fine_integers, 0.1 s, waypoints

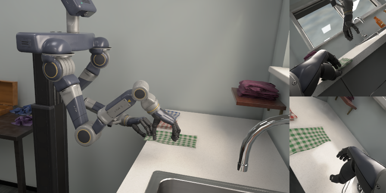R 536 -152 1002, 0 1 -100, 91 42 0, 65, tips 15 7 124, 21 87 126, 4 86 125, -12 87 122, -28 89 109. L 422 41 914, 73 -27 -62, -59 21 -78, 8, tips 15 -36 125, 21 -59 126, 4 -59 127, -13 -56 122, -28 -56 110. Base. Camera 688 -1157 1442, -23 94 -25, 97 25 5
53595,-15247,100208,-16922,-26417,-74,6470,1496,683,12439,2068,8660,12555,384,8647,12514,-1215,8665,12194,-2791,8891,10917,42166,4121,91355,-14091,20113,-9771,783,1487,-3631,12454,2105,-5922,12559,395,-5906,12671,-1278,-5595,12189,-2796,-5583,10964,0,0,0

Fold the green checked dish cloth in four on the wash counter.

53556,-15225,100116,-16967,-26395,-74,6478,1502,683,12440,2064,8680,12554,388,8667,12517,-1237,8595,12179,-2767,8882,10920,42099,4188,91055,-14020,20083,-9704,0,1483,-3963,12451,2102,-5517,12539,403,-5780,12535,-1271,-5212,12171,-2715,-5168,10959,46,13,-1
